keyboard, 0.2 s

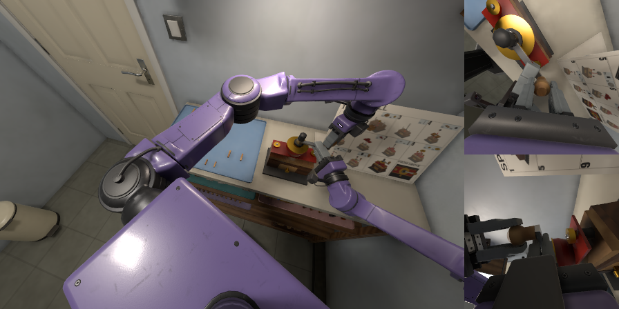R 325 482 340, -14 0 99, 0 100 0, 7. L 357 444 334, 0 100 -1, 88 0 48, 31. Base. Head 40 58. Camera 662, 0 85 53, 100 0 0

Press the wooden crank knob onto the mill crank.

R> x7 L> f1 z15
